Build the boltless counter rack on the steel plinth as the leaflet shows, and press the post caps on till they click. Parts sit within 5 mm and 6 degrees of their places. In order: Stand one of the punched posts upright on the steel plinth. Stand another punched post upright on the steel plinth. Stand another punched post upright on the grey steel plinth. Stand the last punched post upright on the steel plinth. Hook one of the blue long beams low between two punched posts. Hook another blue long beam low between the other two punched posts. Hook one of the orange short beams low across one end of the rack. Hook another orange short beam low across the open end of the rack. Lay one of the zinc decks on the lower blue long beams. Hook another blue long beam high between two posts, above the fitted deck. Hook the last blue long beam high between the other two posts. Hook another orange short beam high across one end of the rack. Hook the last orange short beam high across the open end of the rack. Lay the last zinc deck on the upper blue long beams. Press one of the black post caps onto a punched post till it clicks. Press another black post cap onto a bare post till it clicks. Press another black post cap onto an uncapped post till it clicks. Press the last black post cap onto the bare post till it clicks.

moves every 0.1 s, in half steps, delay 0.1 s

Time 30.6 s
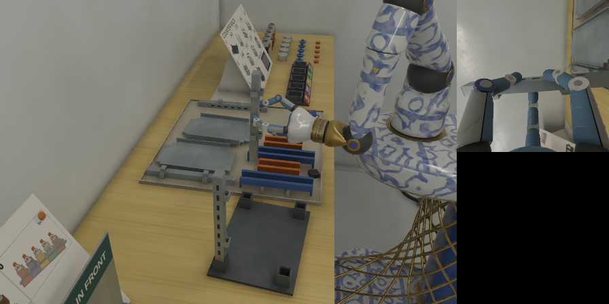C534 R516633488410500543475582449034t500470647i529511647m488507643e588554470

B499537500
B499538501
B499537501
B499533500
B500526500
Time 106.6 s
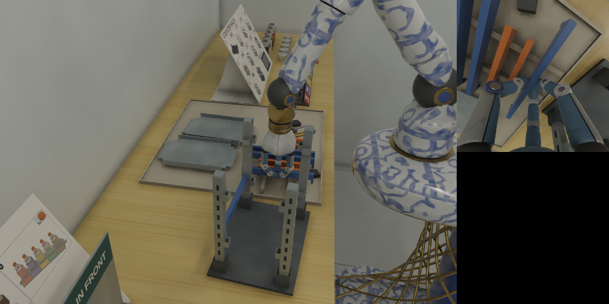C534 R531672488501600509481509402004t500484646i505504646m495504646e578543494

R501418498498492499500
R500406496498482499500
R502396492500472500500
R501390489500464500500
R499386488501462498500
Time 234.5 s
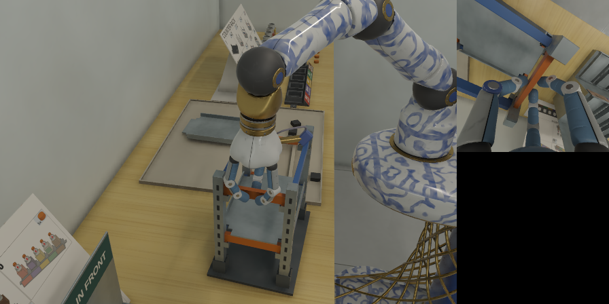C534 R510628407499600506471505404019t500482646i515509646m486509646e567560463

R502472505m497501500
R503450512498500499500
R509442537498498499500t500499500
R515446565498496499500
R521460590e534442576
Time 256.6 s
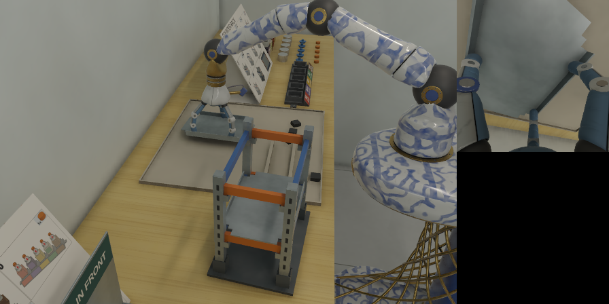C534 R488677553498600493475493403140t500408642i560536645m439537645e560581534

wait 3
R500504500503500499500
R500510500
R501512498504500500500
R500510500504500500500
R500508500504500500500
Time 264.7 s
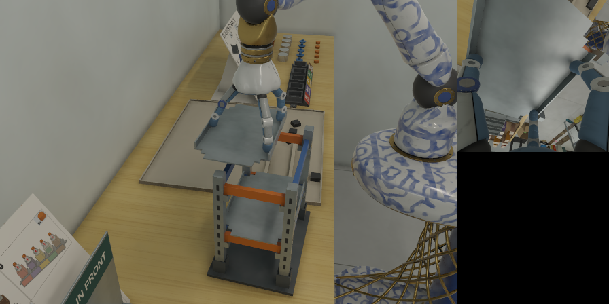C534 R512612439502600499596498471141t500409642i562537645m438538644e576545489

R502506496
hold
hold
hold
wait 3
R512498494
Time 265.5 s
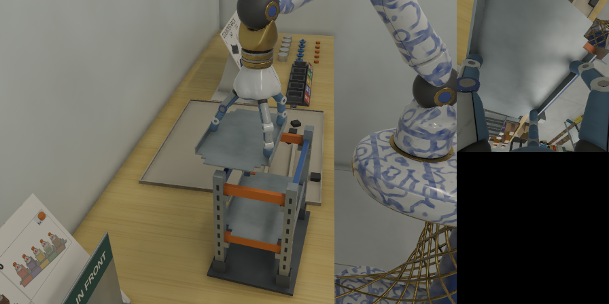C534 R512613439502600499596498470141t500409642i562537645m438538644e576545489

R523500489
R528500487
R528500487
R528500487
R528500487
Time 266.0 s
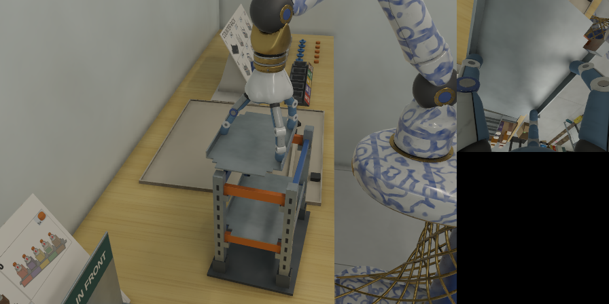C534 R519614435502600499595498470141t500409642i562537645m438538644e580542488

R528500487
R528502489
R517500493
hold
hold
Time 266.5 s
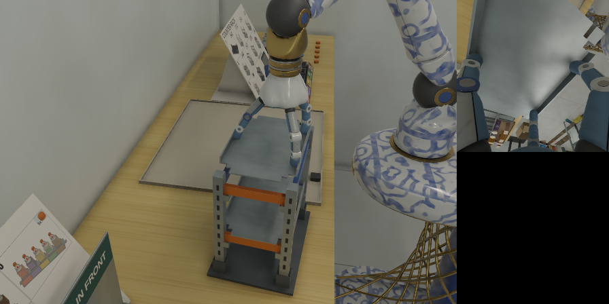C534 R525615433502600499596498470141t500409642i562537645m438538644e583540488

hold
hold
R500502500
R500506500e492504507
R500508500e492504507
R499508502e496502503
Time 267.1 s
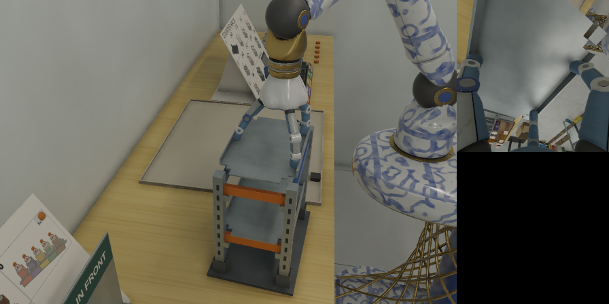C534 R524616433502600499596498471141t500409642i562537645m438538644e582541489

R502508501
R502510501
R500510500
R500508500
R500508500
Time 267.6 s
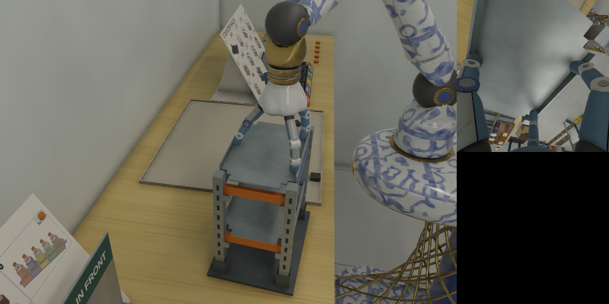C534 R524619433502600499596498471141t500409642i562537645m438538644e581541489

R502508501
R502508501
R500508500
R500508500
R500508500
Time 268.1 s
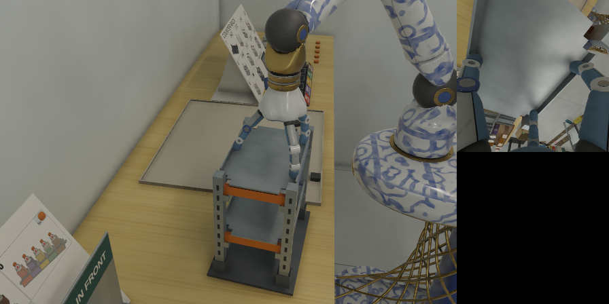C534 R525622433502600499596498471141t500409642i562537645m438538644e581542489

hold
R500496500
hold
hold
R502498501
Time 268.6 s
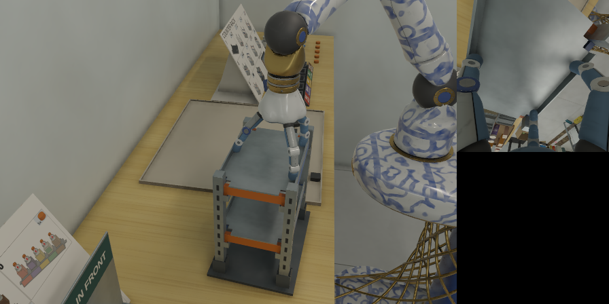C534 R524623433502600499596498471141t500409642i562537645m438538644e581542489

hold
hold
R500496500t500514504i492494502m509493502
R500494500t500519504i487491502m514490502
R500494500t500521504i485490502m515489503
R500496500t500515502i488492501m513491502
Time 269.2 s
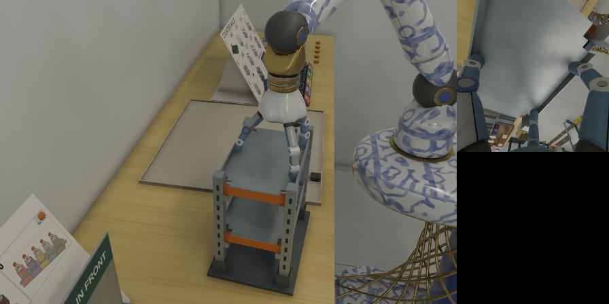C534 R525622433502600499596498471120t500422646i554532646m446532646e581542489

R500492500t500509500i489493500m511493500
R500486500t500507500i489494500m510494500
R502474501498500499500t500508500i490494500m510494500
R502464501t500511500i490494500m510494500
R499456502t500513500i490494500m510494500
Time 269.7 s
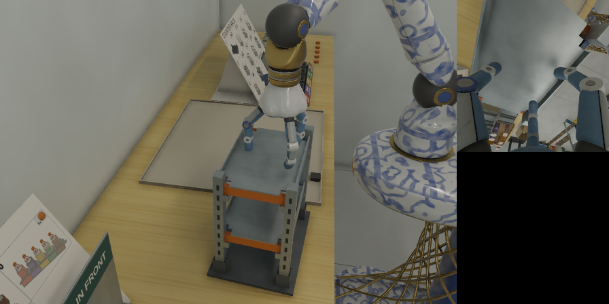C534 R525617433502600498596497471084t500438647i538522646m462522647e582541489

R499454502t500513500i490494500m510494500
R500470500t500512500i490494500m509494500
Rt500511500i496498500m504497500
Rt500512500i496498500m504498500
Rt500512500m502499500
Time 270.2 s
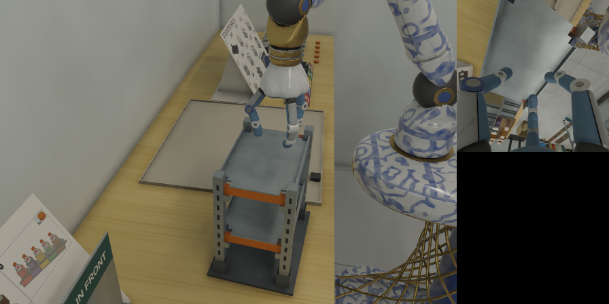C534 R525610433502600498596497471053t500456647i526515647m474515647e583540489

Rt500512500
Rt500502499i497498499m504498499
Rt500505498i492495497m508495497
Rt500516494i477487489m522487489 B500498500
Rt500504501i502501501m498501501 B500490500
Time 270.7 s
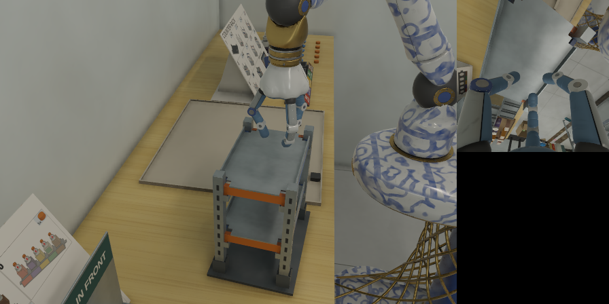C534 R525610433502600498596497471036t500468646i520512645m480512645e583540489

Rt500501502 B500478500
B500466500
Rt500498501 B500457499
B500451499
B500448500
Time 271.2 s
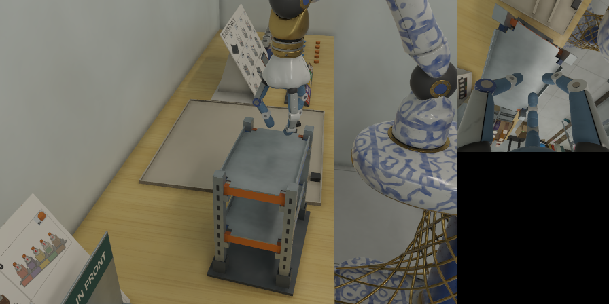C534 R528610449502600498595497470039t500472647i524514646m477513647e587540508

B500449500
B500455499
B500464499
B500475500
B500487500
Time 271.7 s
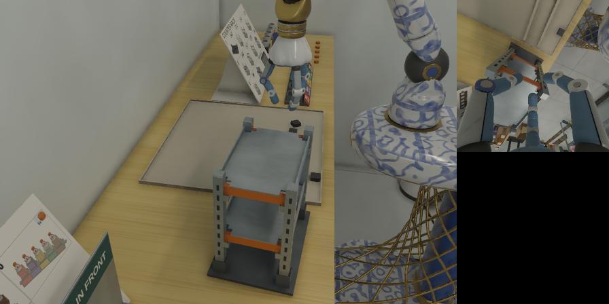C534 R532610473502600498595497470039t500472647i524514647m476513647e592540529

hold
hold
hold
hold
hold
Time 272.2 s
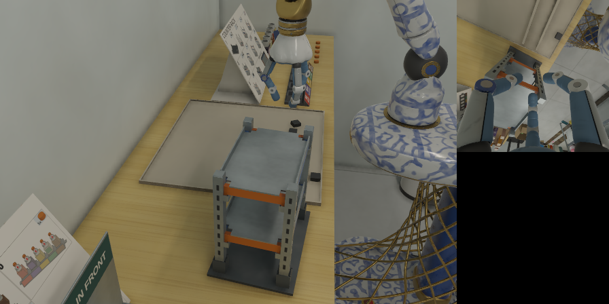C534 R533610475502600498595497470039t500472647i524514647m476513647e592540530

hold
hold
R511528510500498500500
R524558520502496501500
R532576526501494503500
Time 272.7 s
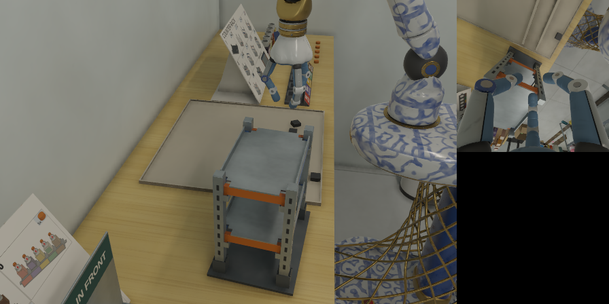C534 R534615476502600499596497471039t500472647i524514647m476513647e593539531

R533582529499494502500
R528568525500496500500
R518546518
R514532513
R514532513500498500500
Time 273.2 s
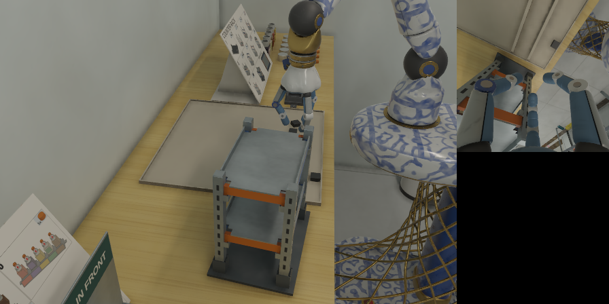C534 R542632482502600499597498475039t500472647i524514647m476513647e596538534

R519552520
R527574526501498503500
R535588533501496503500
R538594536
R536596535500496500500
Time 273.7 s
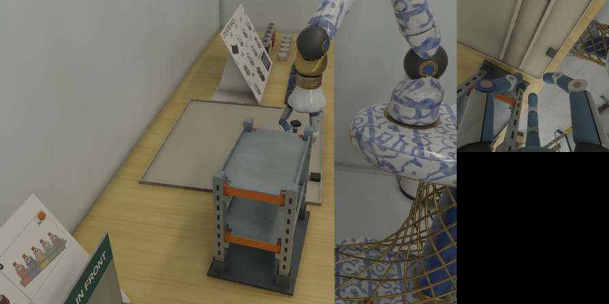C534 R549651489501600499597499477039t500472647i524514647m476513647e593539535

R536594535500494500500
R533578529501494503500
R525558523
R514532513
hold
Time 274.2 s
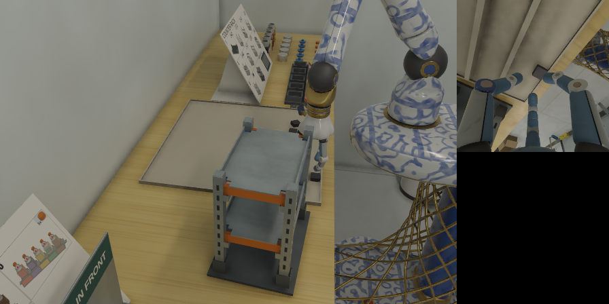C534 R557672496500600500598500481040t500472647i524514647m476513647e587543534

hold
hold
hold
hold
hold
R502514501
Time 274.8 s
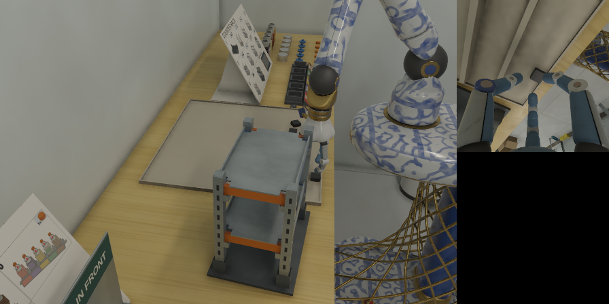C534 R557672496500600500598500481040t500472647i524514647m476513647e587543534

R502528501501498498500
R502530501
R502526501
R502524501
R500522500
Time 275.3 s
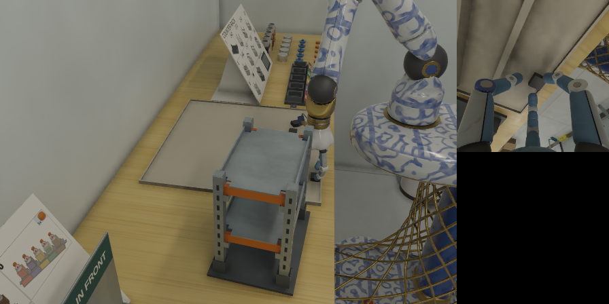C534 R558680497501600500598499482040t500472647i524514647m476513647e581547531

R500514500
R500504500
hold
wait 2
Ri491495500m509495500
Ri490495501m510494501
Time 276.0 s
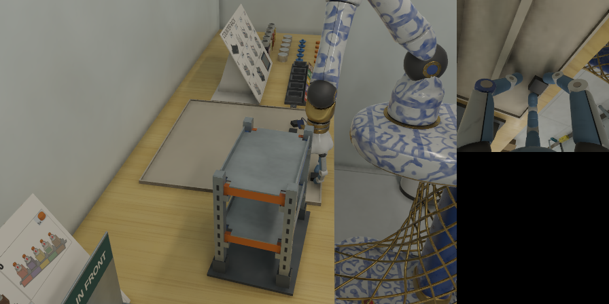C534 R558682497501600500598499482039t500472647i524514647m476513647e580548530

Ri490494500m510494500
Ri489494499m512494498
Ri487494498m515495497
Ri486496497m515496496
hold
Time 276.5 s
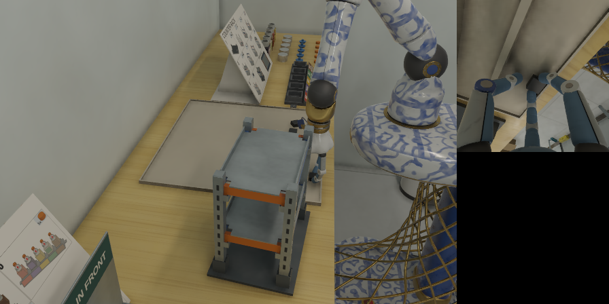C534 R558682497501600500598499482030t500472647i520508650m482507649e581548530

hold
Ri486498496
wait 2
R500490500
R500474500499500502500
R500454500
R496436500
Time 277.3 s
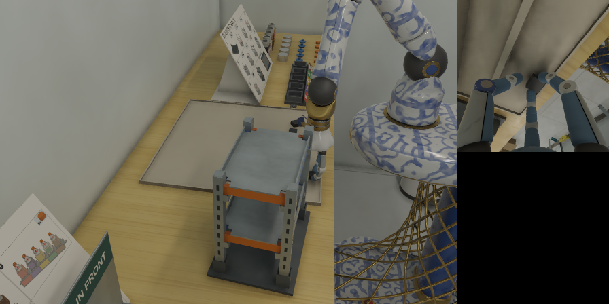C534 R558678497500600500598500482030t500472647i520508651m482507650e585545532

R479424497500502500500
R463418493
R446416487501504498500
R432416485
R425416484498502499500
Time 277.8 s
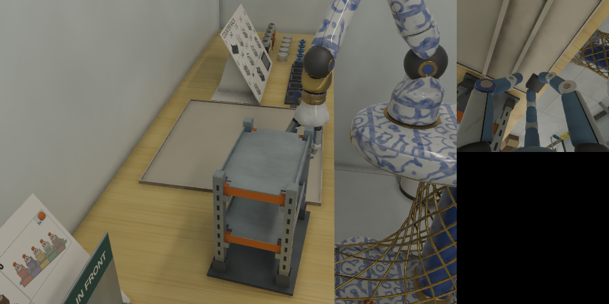C534 R548656495499600500598501480030t500472647i520508651m482506650e593540538

R425416484498504499500
R425414484
R424414483500502500500
R424414483500502500500
R425416484500504500500
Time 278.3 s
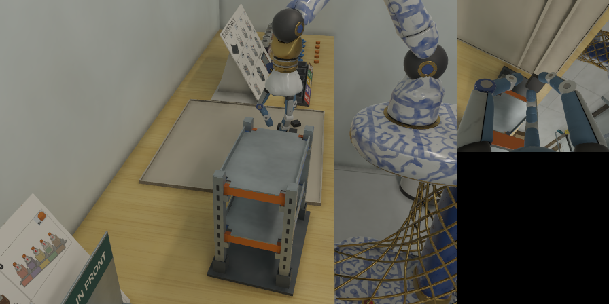C534 R528632491500600500597500477030t500472647i520508651m482506650e588543537

R425416484
R427420485500504500500
R437432488
R452448490499502502500
R474470494499502502500
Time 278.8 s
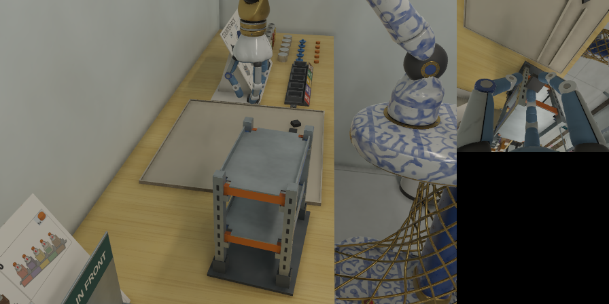C534 R509612487500600499597499474030t500472647i520508651m482506650e577551531

R490490497
hold
hold
hold
hold
B500501500
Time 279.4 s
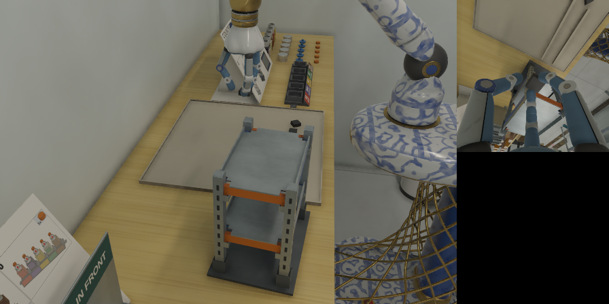C534 R507609487500600499596500473030t500472647i520508651m482506650e576552530

B500506500
B500513500
B500520500
B500527500
B500533500
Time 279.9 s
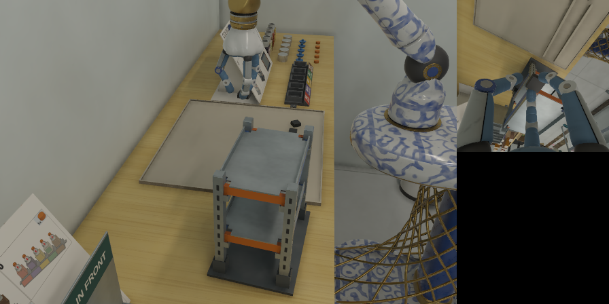C534 R506609480500600499596500473030t500472647i520508651m482506650e575552522

B499538500
B499542500
B500545500
B500547500
R500500500 B499549500
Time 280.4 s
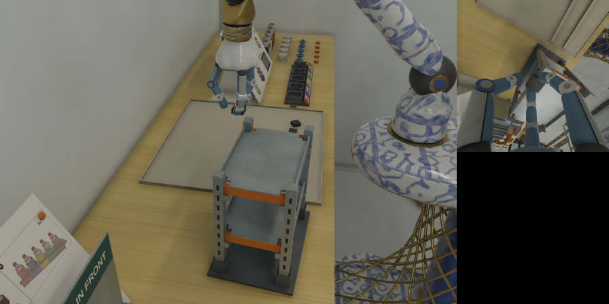C534 R501609458500600499596500473030t500472647i520508651m482506650e570552499

B499550500
B500549501
B500547501
B500544500
B499540500
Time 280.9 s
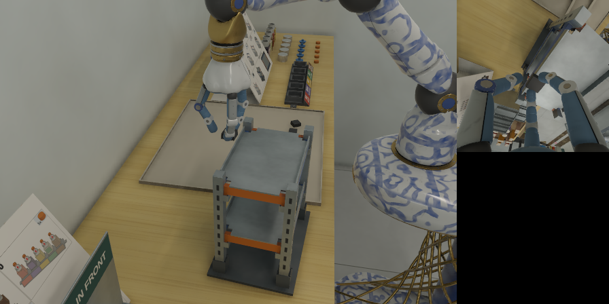C534 R496609432500600499596500473030t500472647i520508651m482506650e565552473

B499536500
B500530500
B500524500
B500517500
B500510500
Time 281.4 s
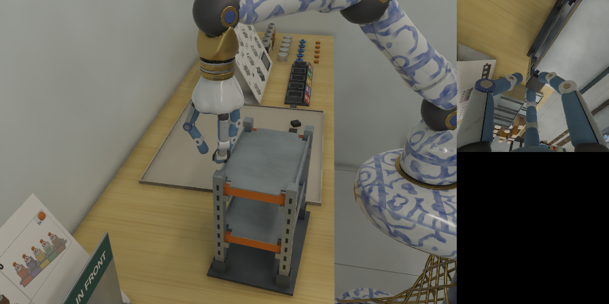C534 R493609415500600499596500473030t500472647i520508651m482506650e563552458

hold
hold
hold
hold
hold
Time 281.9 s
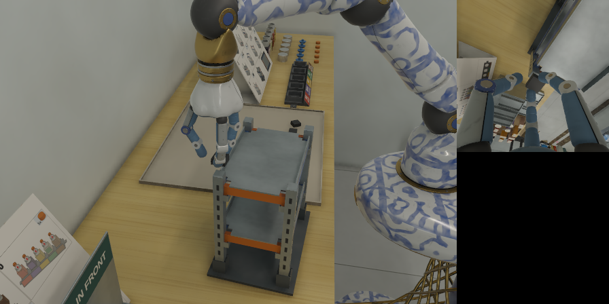C534 R493609414500600499596500473030t500472647i520508651m482506650e562552458

hold
R501512503
R500524504
R498518504
hold
